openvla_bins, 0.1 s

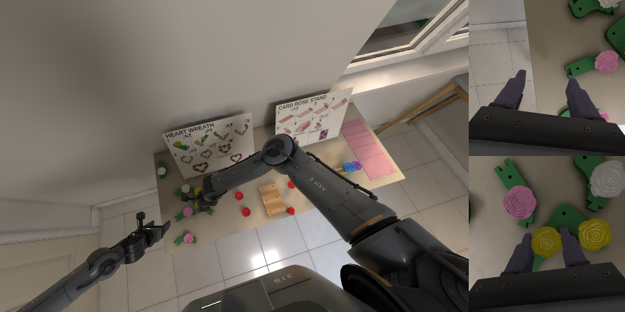R -178 249 826, -36 39 85, -15 -92 36, 44. L -347 320 750, 0 2 100, 100 -1 0, 66. Base. Camera 893, 0 -36 -93

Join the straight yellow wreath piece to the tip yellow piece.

128 128 128 128 128 128 153 128 128 128 128 128 128 178 128 128 128
